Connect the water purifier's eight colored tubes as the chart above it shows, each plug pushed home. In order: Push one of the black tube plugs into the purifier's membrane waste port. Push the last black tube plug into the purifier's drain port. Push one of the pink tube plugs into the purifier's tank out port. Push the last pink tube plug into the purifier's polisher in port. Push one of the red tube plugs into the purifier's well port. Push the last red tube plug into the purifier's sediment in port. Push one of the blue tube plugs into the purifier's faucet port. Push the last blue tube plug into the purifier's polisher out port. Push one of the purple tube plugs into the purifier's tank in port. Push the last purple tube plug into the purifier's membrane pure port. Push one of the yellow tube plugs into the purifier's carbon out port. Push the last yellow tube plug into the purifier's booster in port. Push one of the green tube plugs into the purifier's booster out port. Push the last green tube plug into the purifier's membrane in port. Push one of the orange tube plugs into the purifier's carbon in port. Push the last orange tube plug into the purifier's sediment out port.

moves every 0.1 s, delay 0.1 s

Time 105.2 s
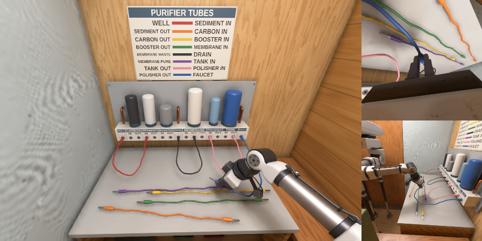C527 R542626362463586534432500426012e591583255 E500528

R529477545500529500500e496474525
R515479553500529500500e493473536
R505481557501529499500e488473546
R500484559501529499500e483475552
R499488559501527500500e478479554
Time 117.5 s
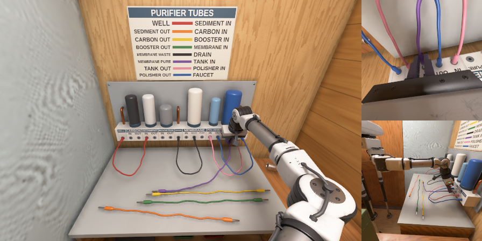C527 R562616417499591542400500497013e572571303 E500528

R500500513
R500499515501500500500
R500499514
R500500515
R500500513
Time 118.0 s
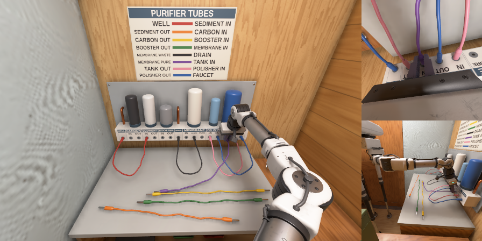C527 R562616423499591541400500497013e567571309 E500528

hold
hold
R500500504
R500500500
R500500499
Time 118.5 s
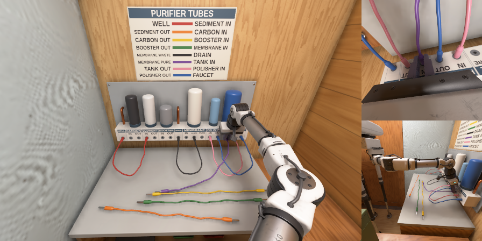C527 R562616424499591541400500497013e566572310 E500528

hold
hold
R499499500500500500512
Re500497499
hold
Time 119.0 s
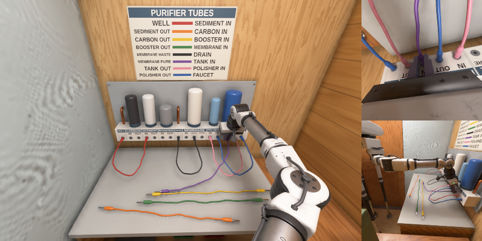C527 R562616424499591542400500497013e567572309 E500528

R500499500
hold
hold
R500499499
R500492492
R501485482
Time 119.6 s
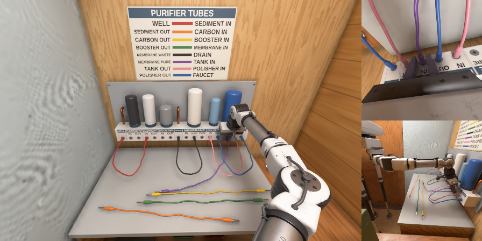C527 R562616424499591542400500497025e567571309 E500528

R501485466e524488466
R497490453500499500500e530489455
R484496450500491501500e528497456
R469500454499482501500e521502464
R456503463499475500500e513504476
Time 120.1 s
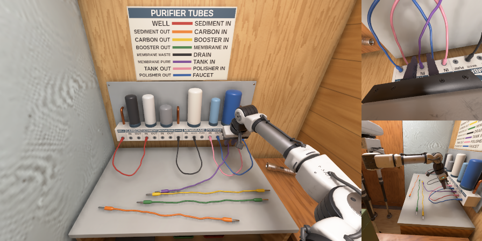C527 R558610403495590543401500489025e579567291 E500528

R449502471499472500500e506507490
R446501476499470500500e503509496
R445501477500470500500e500509503
R445502478500470500500e498509507
R445501478499470500500e496510511
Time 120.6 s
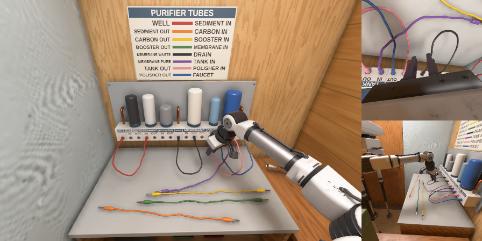C527 R531611388476590535419501441025e583570285 E500528

R445501477499470500500e494509514
R446502477500470500500e493508515
R447507478500470500500e491510518
R450513478499470500500e488514522
R455525481499471500500e488519521
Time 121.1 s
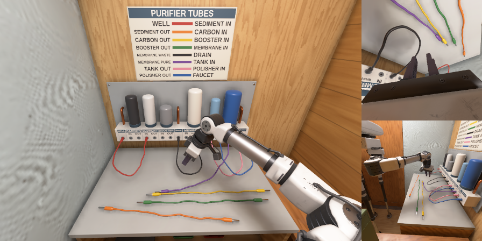C527 R502613375461591517463502407025e579575292 E500528

R463537484500471500500e487523520
R472544488500473500500e486526519
R480544492499478500500e487526516
R488534495500487500500e492520508
R495522497e497512502
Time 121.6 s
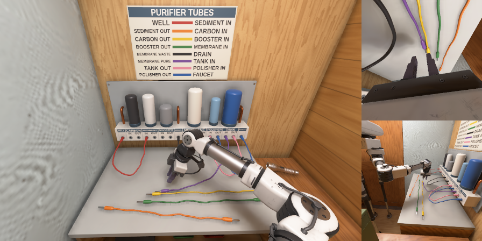C527 R486634368458591496510501401025e572588303 E500528

R498510499e500505499
R500505500e500501500
hold
hold
hold
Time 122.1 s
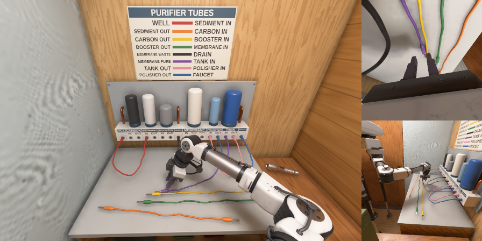C527 R485637368458591497511501401025e572590303 E500528

hold
R498506499500499500500
R496513499500498500500
R494519498500498500500
R494521498500498500500
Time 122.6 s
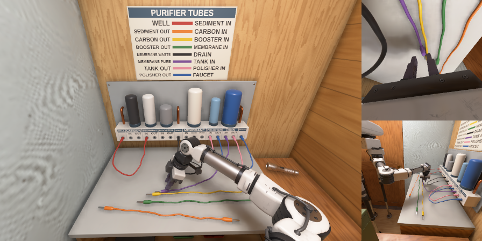C527 R484640368458591496512501401025e571591303 E500528

R496518498
R498512501
R499506505
R498502509e495496507
R499501509e496495506
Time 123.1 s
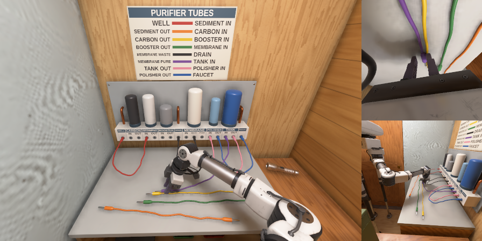C527 R483647368458591495514501401025e570596304 E500528

R500502506e497501503
R500504502e499504500
R500507501e499504500
Re500504499
R500507501500500500475
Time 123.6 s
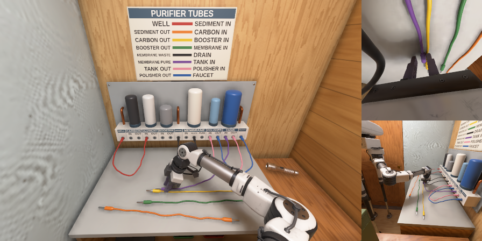C527 R482648371458591495514501401025e568596306 E500528

hold
hold
hold
hold
hold
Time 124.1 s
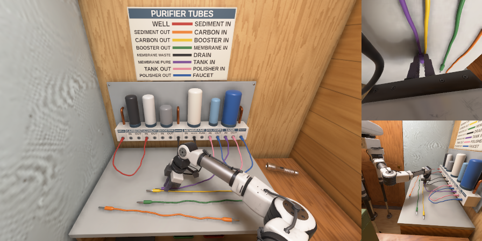C527 R482648370457590494514500401013e568596306 E500528

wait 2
R501495501
R503483499501501499500
R506467494501503500500e509482493
R511457488500508501500e515476486
R517458482500517501500
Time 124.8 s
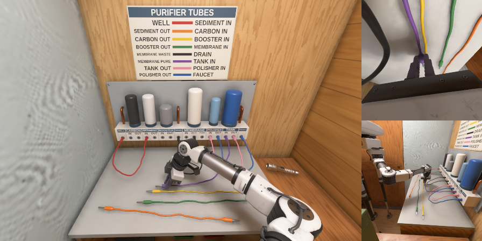C527 R484641369458591496512501401013e570592304 E500528

R522466480499524501500
R532476485499528501500
R541484492500529502500e523489457
R545490501500530502500e519488460
R544492509500529501500
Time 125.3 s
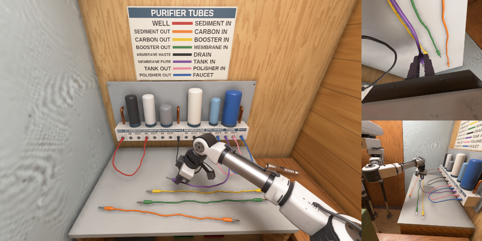C527 R499625362459590515469501405013e583583286 E500528

R540491520500529501500
R534488530501530501500
R527487537501530500500e497481507
R522486540501529500500e493480516
R518486542501529500500e490479521
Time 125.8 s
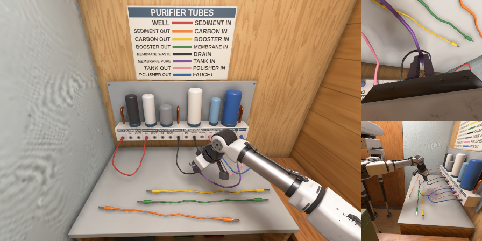C527 R518618374471589535423500436013e586576278 E500528

R517487543501530501500e487481525
R516489544501530500500e484484529
R514492545501528500500e481485531
R511498547501521500500e478491534
R508504547501514500500e478500533
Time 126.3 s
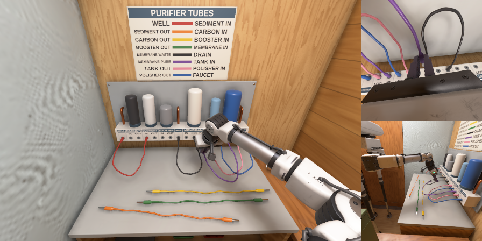C527 R527613397493589546401500485013e578567292 E500528

R504507537e481504528
R501508523501502499500
R499505511
hold
hold
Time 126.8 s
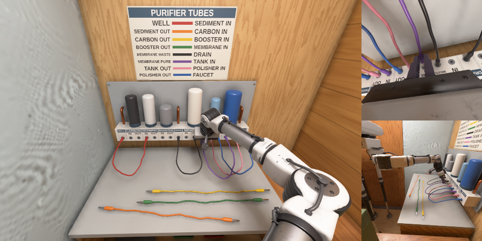C527 R529615413499588547400500498013e570568304 E500528

hold
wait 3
R501501503500497500500
R502502506500495500500
R501502508
R500501508
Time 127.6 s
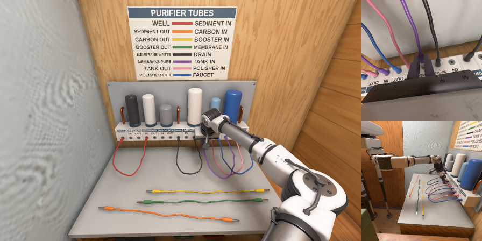C527 R529616415497588547400500494013e570569305 E500528

R499499509
R500499510
R500500512
R500500517
R499500521
